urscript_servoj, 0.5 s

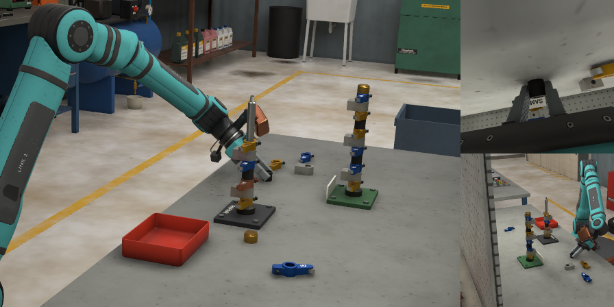R joints -85 22 99 -61 55 104, 288 811 18, 73 22 -64, -29 96 0, 26. Camera 1331 -882 615, -55 79 -26, 81 58 5
servoj([-1.4874, 0.3912, 1.7265, -1.0604, 0.9531, 1.8155])
rq_move(195)

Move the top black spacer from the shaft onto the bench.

servoj([-1.4868, 0.3917, 1.7266, -1.0585, 0.9520, 1.8138])
rq_move(142)
